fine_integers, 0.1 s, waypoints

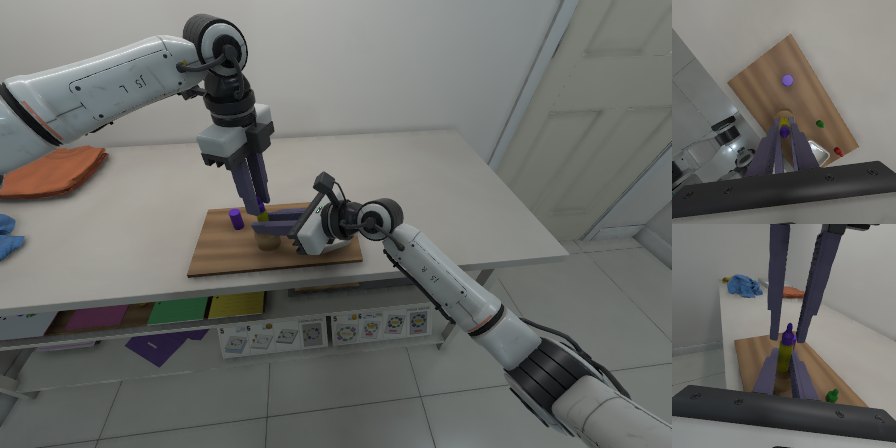R 550 165 74, 32 87 -38, 94 -35 -1, 21. L 549 165 129, 0 0 -100, 95 -31 1, 27. Camera 151 2 471, 71 2 -70, 3 -100 0
55032,16543,7409,-17989,-12336,-12005,2065,54943,16506,12932,25397,18418,44,2699

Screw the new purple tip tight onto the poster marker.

54957,16516,7396,-18119,-12311,-12044,0,55019,16544,12863,18109,25658,18,2699
